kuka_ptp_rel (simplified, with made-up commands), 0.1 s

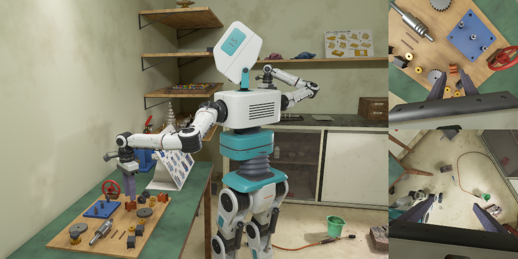R joints 168 83 -135 118 -66 115 -143, 300 -400 339, 0 0 -100, 0 -100 0, 128. L joints 102 138 -104 102 -100 87 64, 73 648 82, -1 0 -100, 99 14 -1, 42. Torso joints 390. Base. Camera -1046 962 659, 84 -49 -24, -51 -86 -2

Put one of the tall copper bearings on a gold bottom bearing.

L: PTP_REL {A1 0.34, A2 -0.06, A3 -1.61, A4 -0.42, A5 -0.58, A6 -1.57, A7 -0.28}
